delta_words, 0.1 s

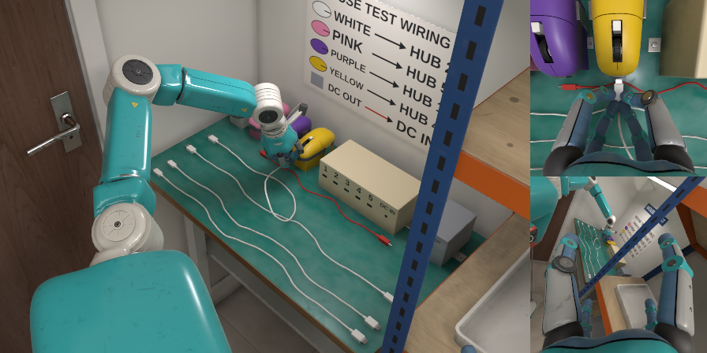R 206 632 315, -17 15 97, 98 9 16, 126, tips 0 -73 123, 72 0 123, 0 72 123, -72 0 123. L 47 954 1085, 23 94 24, 97 -22 -6, 5, tips 0 12 122, 14 0 123, 0 -7 122, -7 0 122. Base. Camera 1011, 0 68 73, 100 0 0

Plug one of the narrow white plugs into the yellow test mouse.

R right 1 tipaway 0 L right 3 away 3 tipaway 0 close 5t500474480i464500468m500535466r534500466 B500500500
